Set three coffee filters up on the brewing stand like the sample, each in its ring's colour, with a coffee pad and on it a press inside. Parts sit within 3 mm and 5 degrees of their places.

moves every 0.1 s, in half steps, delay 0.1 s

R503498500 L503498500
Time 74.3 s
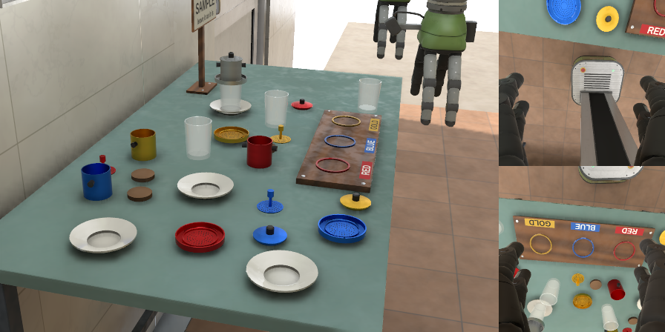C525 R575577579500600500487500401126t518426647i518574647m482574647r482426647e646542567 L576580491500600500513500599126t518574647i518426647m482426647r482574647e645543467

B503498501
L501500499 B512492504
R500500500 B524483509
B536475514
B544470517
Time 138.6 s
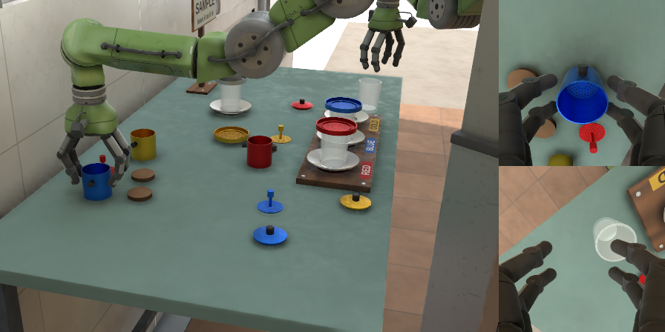C525 R591608658500600500426500433065t519459647i518541647m482541647r482460647e611557584 L429628516500600500400500510051t518533647i518466646m482466646r482534646e504559500

Lt500497499i500505499m500505499r500495499
Lt500495498i500509498m500509498r500491498
Lt500493498i500510497m500510497r500490497
Li500509498
Lt500494499m500509498
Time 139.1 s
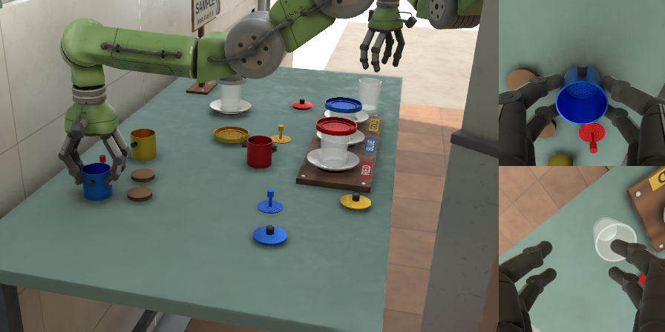C525 R591608658500600500426500433065t519459647i518541647m482541647r482460647e611557584 L429628516500600500400500510039t518528646i518472646m482472646r482528646e504559500

hold
hold
L503490500
L507482504
L521470513
L541464524
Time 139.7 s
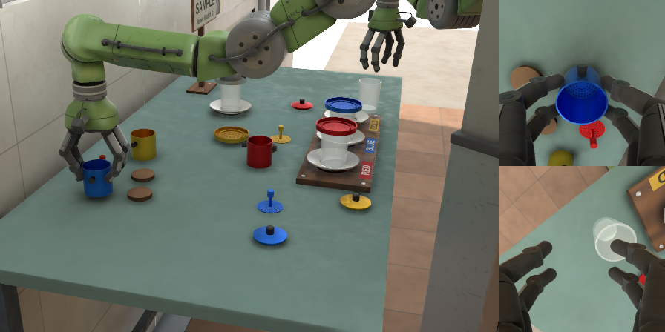C525 R591608658500600500426500433065t519459647i518541647m482541647r482460647e611557584 L429626516500600500400500509039t518527646i518472646m482472646r482528646e505559500

L562460537500502500500
L582464551
L593470557500504497500
L595474558500504497500
L596478557500504497500
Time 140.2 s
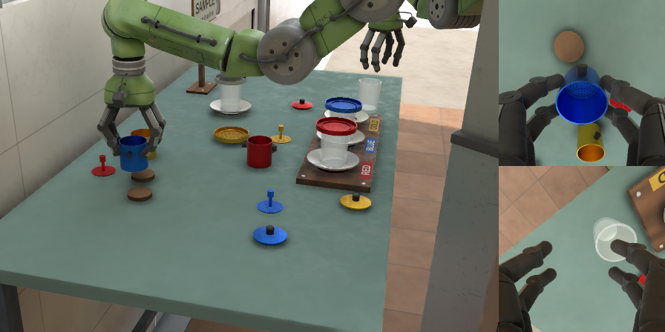C525 R591608658500600500426500433065t519459647i518541647m482541647r482460647e611557584 L445618527499600500401499511039t518527646i518472646m482472646r482528646e518562501

L597478555501504499500
L597478555
L597478555500504497500
L599476554500504497500
L600476553500504497500
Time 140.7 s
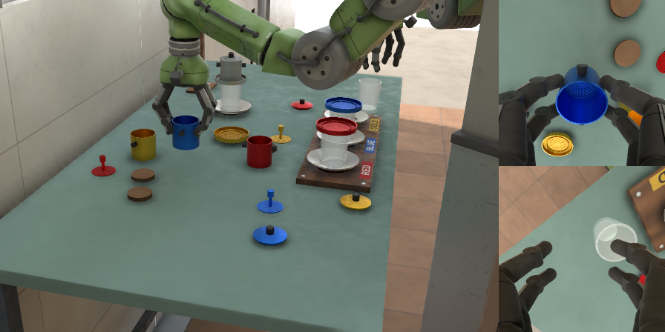C525 R591608658500600500426500433065t519459647i518541647m482541647r482460647e611557584 L472611542500600500401500515039t518527646i518472646m482472646r482528646e533564499

L600476553
L599474551501504499500
L599474548
L602474548500504497500
L603476547500504497500
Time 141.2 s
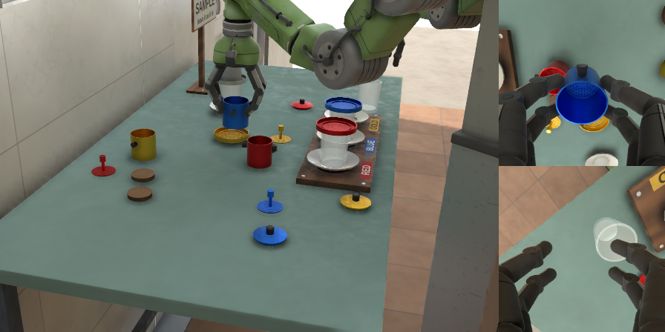C525 R591608658500600500426500433065t519459647i518541647m482541647r482460647e611557584 L495605555499600500401499517039t518527646i518472646m482472646r482528646e542563496

L602476545
Re500502500 L602476545501504499500e507480504
L602476545
L605478543500504497500
L605480543
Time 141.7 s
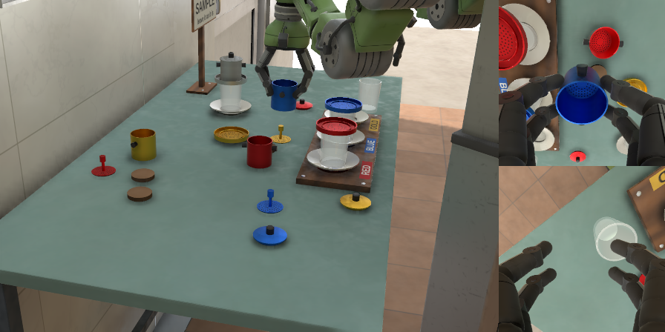C525 R591608658500600500426500433065t519459647i518541647m482541647r482460647e611557584 L523599568499600500402499520039t518527646i518472646m482472646r482528646e544560497

L605482543500504497500
L605486540
L597492536503504497500
L585498531
L561506521500502497500
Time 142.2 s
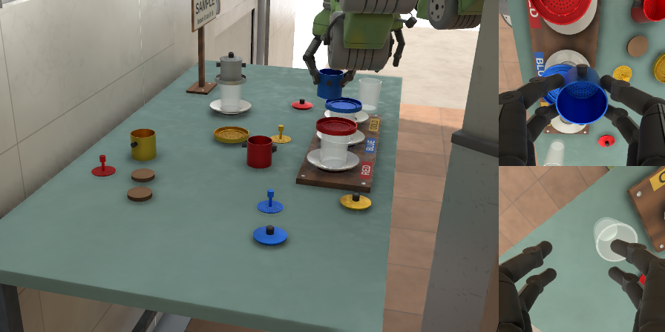C525 R591608658500600500426500433065t519459647i518541647m482541647r482460647e611557584 L548596578499600500403499523039t518527646i518472646m482472646r482528646e546559505

L535512510
L516510501
hold
hold
hold
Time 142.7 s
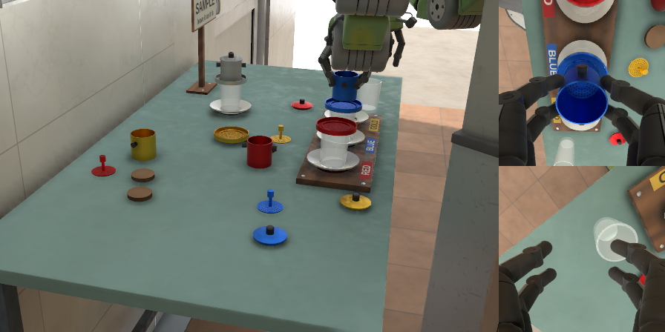C525 R591608658500600500426500433065t519459647i518541647m482541647r482460647e611557584 L555598581500600499403500524039t518527646i518472646m482472646r482528646e547560508

hold
hold
L499498499
L497498497
hold
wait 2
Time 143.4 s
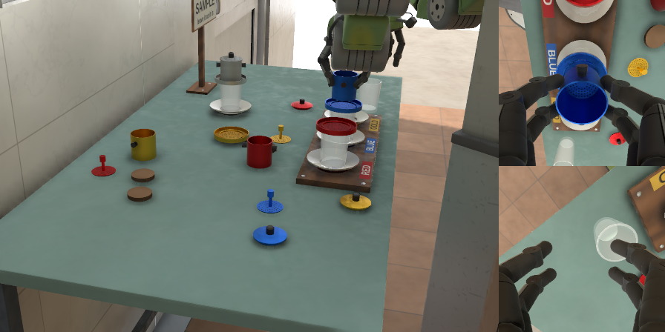C525 R591608658500600500426500433065t519459647i518541647m482541647r482460647e611557584 L555597581501600500403501524039t518527646i518472646m482472646r482528646e547560508

L501506496501504501500
L501514496
L501520496501504501500
L500520497e500506494
L500516497e499502496
L500510497e500502497
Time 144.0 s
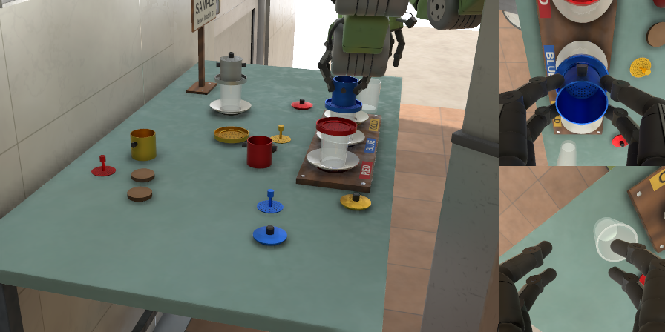C525 R591608658500600500426500433065t519459647i518541647m482541647r482460647e611557584 L555601581499600500404499526039t518527646i518472646m482472646r482528646e547562507

Le499502499
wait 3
Lt500497499i500505499m500504499r500495499
Lt500501500i500501500m500501500r500499500
Li500499500m500499500r500501500
Lt500501500i500498500m500498500r500502500
Lt500502500i500498500m500498500r500502500
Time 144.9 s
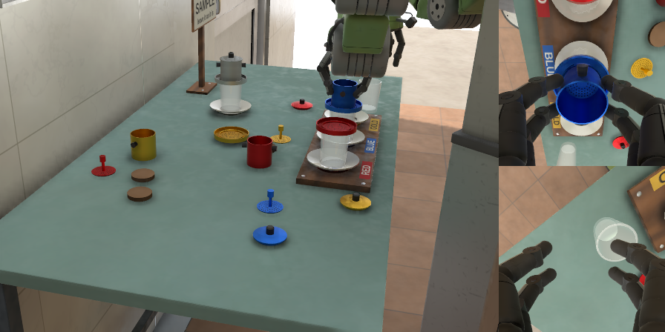C525 R591608658500600500426500433065t519459647i518541647m482541647r482460647e611557584 L555603581500600500404500526042t518529646i518471646m482471646r482529646e547562507

Lt500503500i500497500m500497500r500503500
Lt500507500i500493500m500493500r500506500
Lm500494500r500506500
hold
hold
hold
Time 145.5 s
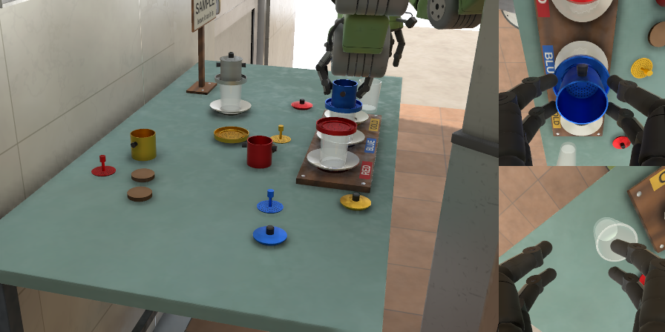C525 R591608658500600500426500433065t519459647i518541647m482541647r482460647e611557584 L555603581500600500403500526056t518536646i518464646m482464646r482536646e547562507

hold
L500494497
L500482497
L499468496500498500500
L496454496501496499500
L490454493500490500500t500502500i500498500m500498500r500502500
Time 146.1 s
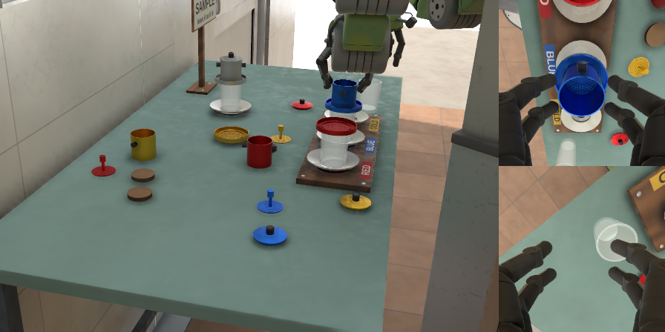C525 R591608658500600500426500433065t519459647i518541647m482541647r482460647e611557584 L555599580500600500403499526057t518536646i518464646m482464646r482536646e547560507

L482464487500482500500
L475478483500474500500
L466486480499468499500
L462490479499464499500
L460494477500462500500
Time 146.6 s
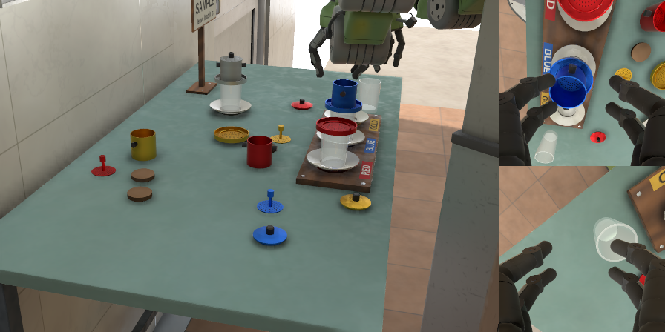C525 R591608658500600500426500433065t519459647i518541647m482541647r482460647e611557584 L550591578500600501400500508060t518538646i518462646m482462646r482538646e546556505

L462498476499462501500
L463502477499462501500
L460506477500462500500
L460512477500464500500
L460516477500464500500
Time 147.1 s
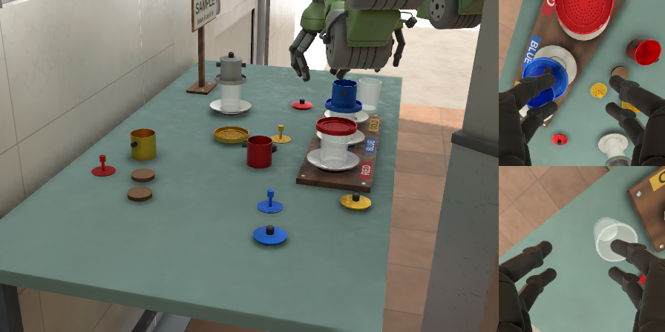C525 R591608658500600500426500433065t519459647i518541647m482541647r482460647e611557584 L540591573500600501403501474060t518538646i518462646m482462646r482538646e545557501

L462520479499462501500
L462522479499462501500
L462524479501462501500
L462528476501464501500
L462530476500462500500
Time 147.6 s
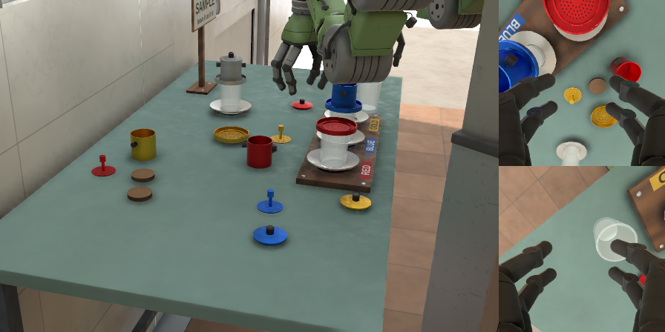C525 R591608658500600500426500433065t519459647i518541647m482541647r482460647e611557584 L528597567500600501419501441060t518538646i518462646m482462646r482538646e544562497

L462532479500462500500
L462532479499462501500
L463532477499464501500
L462532476500464500500
L460532477501462501500
